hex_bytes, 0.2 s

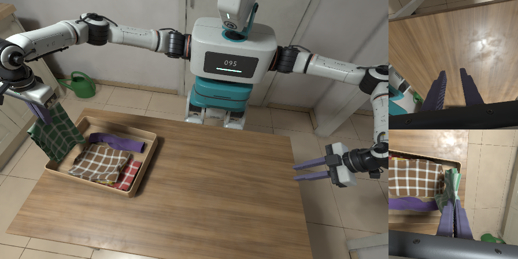R -462 535 415, -17 98 5, -95 -18 25, 3. L 420 653 301, -48 86 17, -17 10 -98, 31. Base. Camera 800, 5 80 59, 100 -6 0

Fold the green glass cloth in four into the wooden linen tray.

801859832800800800FED800800800800800800C2C800800800
